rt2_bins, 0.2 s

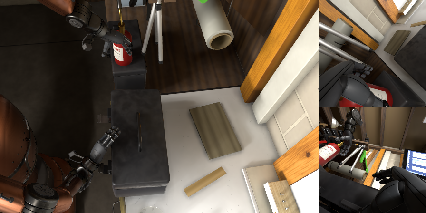R 515 -43 1100, 69 70 -18, 27 -1 96, 81, tips 13 -13 103, 17 88 105, 3 90 105, -11 90 102. L 568 205 1275, 0 0 -100, -100 0 0, 81, tips 13 10 103, 18 -89 104, 3 -89 105, -11 -90 102. Camera 554 -517 2113, 14 49 -86, 98 -17 7

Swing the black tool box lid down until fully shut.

0 123 128 121 129 126 128 0 128 129 128 128 128 128 128 128 128 128 128 128 128 128 128 128 128 128 0 128 128 128 128 128 128 128 128 128 128 128 128
